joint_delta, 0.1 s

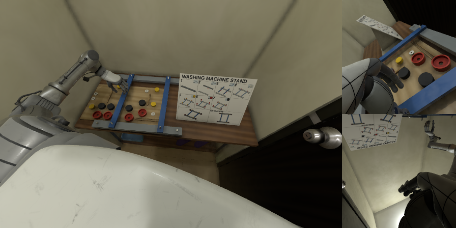R joints -58 13 -19 94 -10 101 -120, 80 -290 192, 44 -35 82, 51 85 9, 104, tips 9 -10 133, 25 112 135, 7 113 135, -11 113 131. L joints 9 61 -2 84 97 -84 -76, 497 553 111, 0 0 -100, -28 96 -1, 42, tips 14 -22 134, 25 -80 136, 7 -80 136, -11 -81 132. Torso joints 854. Base. Camera 114 28 718, 49 20 -85, 38 -93 0

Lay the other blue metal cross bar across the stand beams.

Rt500500500i500500500m500500500r500500500 L499496497496496504495501t500500500i500501500m500500500r500501500 B500500500
